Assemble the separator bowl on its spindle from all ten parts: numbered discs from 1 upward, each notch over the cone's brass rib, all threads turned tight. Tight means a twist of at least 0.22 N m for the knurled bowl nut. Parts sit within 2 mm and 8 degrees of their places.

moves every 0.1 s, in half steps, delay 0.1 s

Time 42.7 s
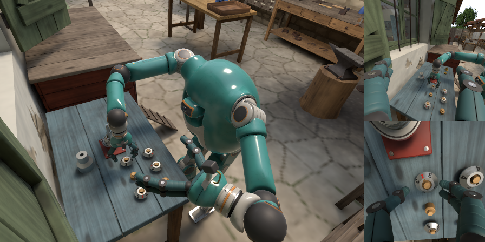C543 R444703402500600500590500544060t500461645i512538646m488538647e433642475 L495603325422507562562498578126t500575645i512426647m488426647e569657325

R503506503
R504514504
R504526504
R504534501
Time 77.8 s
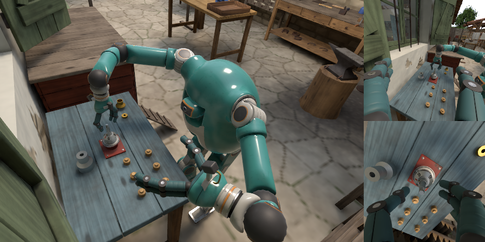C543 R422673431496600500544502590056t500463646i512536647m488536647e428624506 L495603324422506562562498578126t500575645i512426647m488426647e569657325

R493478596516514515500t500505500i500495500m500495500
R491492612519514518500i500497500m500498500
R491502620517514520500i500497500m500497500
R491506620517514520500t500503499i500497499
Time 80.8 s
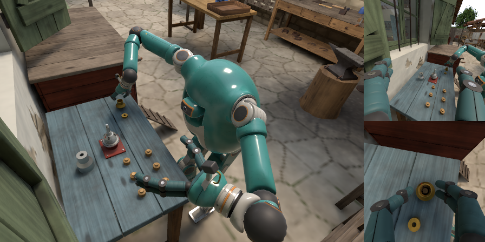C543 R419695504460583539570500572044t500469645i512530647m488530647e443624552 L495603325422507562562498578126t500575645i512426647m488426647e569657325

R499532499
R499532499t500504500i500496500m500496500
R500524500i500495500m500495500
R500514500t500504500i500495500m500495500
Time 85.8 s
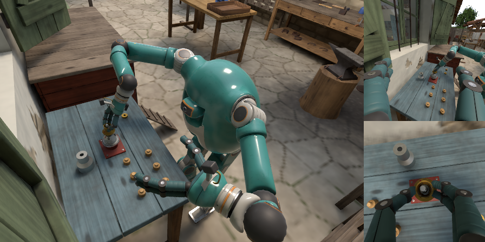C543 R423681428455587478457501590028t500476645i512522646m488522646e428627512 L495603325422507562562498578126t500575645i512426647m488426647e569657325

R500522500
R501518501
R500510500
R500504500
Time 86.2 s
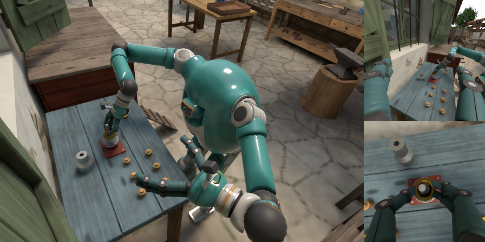C543 R423687428455587478457501590028t500476645i512522646m488521646e428629512 L495603325422507562562498578126t500575645i512426647m488426647e569657325

hold
hold
Rt500507498i500495499m500496499
R500502500t500502500i500498500m500499500
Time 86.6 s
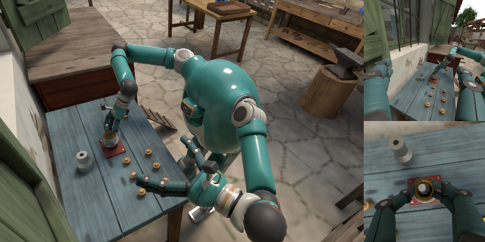C543 R423687428455587478457501590028t500476645i512522646m488521646e428630512 L495603325422507562562498578126t500575645i512426647m488426647e569657325

Rt500499500i500501500m500501500
Rt500498500i500502500m500502500
Rt500497500i500503500m500503500
Rt500496500i500504500m500504500
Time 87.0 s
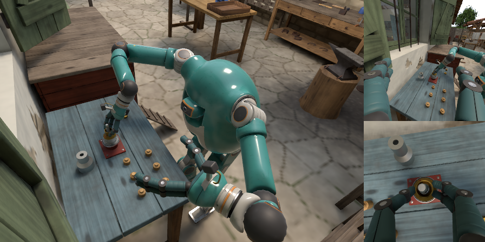C543 R423687428455587478457501590032t500474646i512524647m488523646e428630512 L495603325422507562562498578126t500575645i512426647m488426647e569657325

Rt500496500i500505500m500506500
hold
hold
R500488500t500497500i500504500m500504500
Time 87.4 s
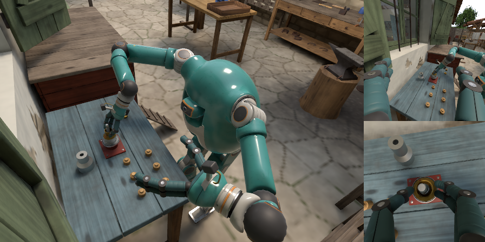C543 R423687428455587478457501590042t500470646i512528647m488528646e428630512 L495603325422507562562498578126t500575645i512426647m488426647e569657325

R499474499t500494500i500506500m500506500
R493454490499496501500
R484442479499492501500
R470444456499486504500
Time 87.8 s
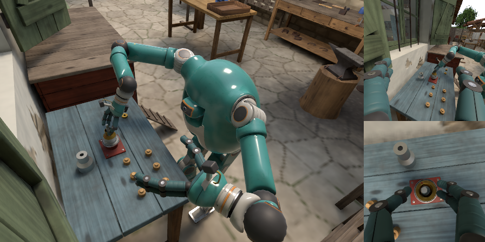C543 R422680426455586476455501590052t500465646i512534647m488534646e428627512 L495603325422507562562498578126t500575645i512426647m488426647e569657325

R454464435497478506500
R441490417493474507500
R434514407490474510500e498520453
R438542412492474511500
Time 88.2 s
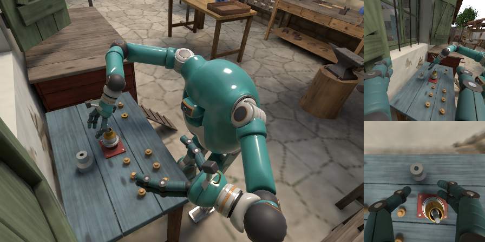C543 R412675411456584467442502581053t500464646i512534647m488534646e428626506 L495603325422507562562498578126t500575645i512426647m488426647e569657325

R447556423494476511500
R461554445496482507500
R476534468497488506500
R490518487
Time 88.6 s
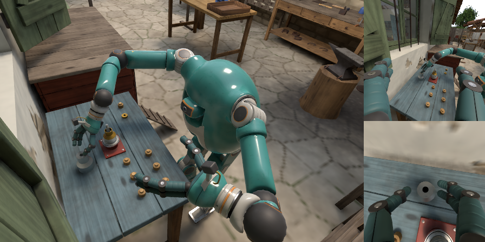C543 R401685396457580457429500571053t500464646i512534647m488534646e428634496 L494603324422507562562498578126t500575645i512426647m488426647e569657325

R499508496
R500502500499500501500
hold
hold
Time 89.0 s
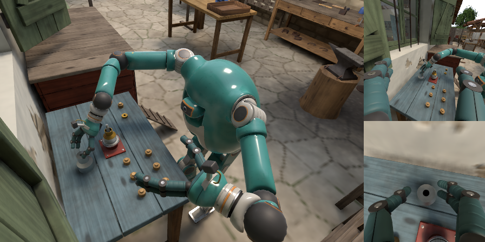C543 R401686396457579456429500570053t500464646i512534647m488534646e428634496 L495603325422507562562498578126t500575645i512426647m488426647e569657325

hold
R503506503
R503512506
R503524506
R501532504
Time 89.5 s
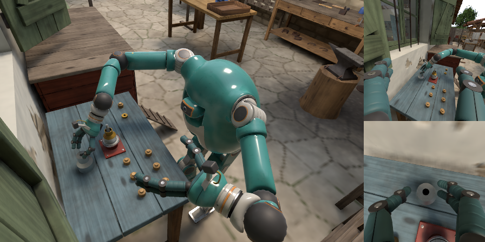C543 R401687396457579456429500570053t500464646i512534647m488534646e428635496 L495603325422507562562498578126t500575645i512426647m488426647e569657325

R501538501
R500536500t500504500i500496500m500496500
R500528500t500505500i500495500m500495500
R500518500t500505500i500495500
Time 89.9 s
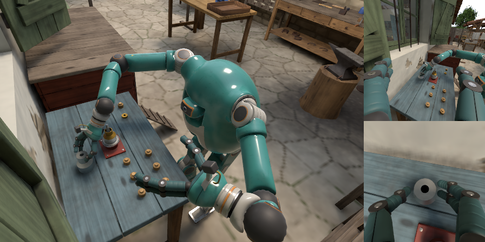C543 R402694397457579456429500570052t500465646i512534647m488534646e428639496 L495603325422507562562498578126t500575645i512426647m488426647e569657325

Rt500505500i500494500m500495500
Rt500505500i500494500m500495500
Rt500506500i500498500m500495500
Rt500502499i500498499m500499500
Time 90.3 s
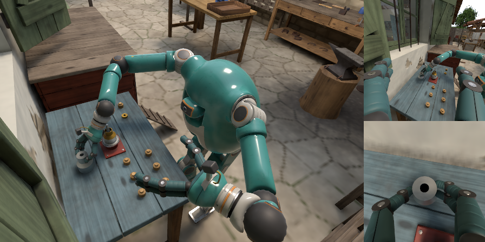C543 R401697397457579456429500570040t500471646i512528647m488528647e428640496 L495603325422507562562498578126t500575645i512426647m488426647e569657325

Rt500505498i500495498m500497499
Rt500508497i500492498m500494498
R500498500t500509497
R500488500t500509498m500494499
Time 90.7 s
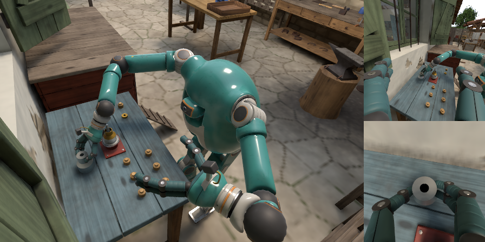C543 R402697397457579456429500570039t500472645i512527647m488528646e428640496 L495603325422507562562498578126t500575645i512426647m488426647e569657325

R500474500
R501450501
R504430507i500492498
R514408522
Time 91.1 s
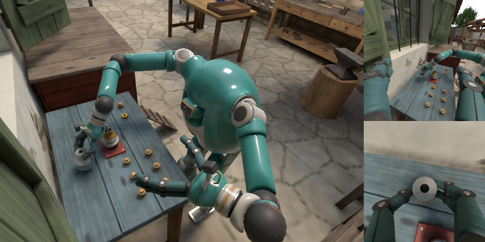C543 R402690397457579456429500570039t500472645i512528647m488528646e428638497 L494603325422507562562498578126t500575645i512426647m488426647e569657325

R527398538
R542392560499500499500e503434559
R556394580499500499500e509434576
R563404593e515440585
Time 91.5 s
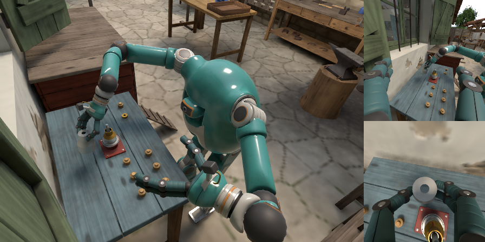C543 R410665409457578455429501570038t500472645i512528647m488527646e428623510 L495603324422506562562498578126t500575645i512426647m488426647e569657325

R566422595499500501500e521450587
R560450587
R550472572
R536500549
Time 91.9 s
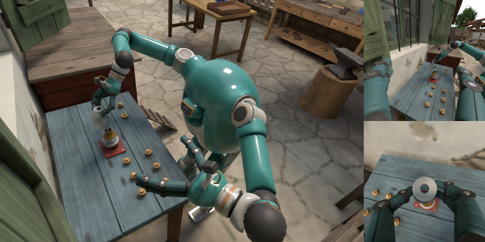C543 R422653426456577454429501570038t500472645i512528647m488527646e432616523 L495603325422506562562498578126t500575645i512426647m488426647e569657325

R522516529500500497500
R510514513
hold
hold
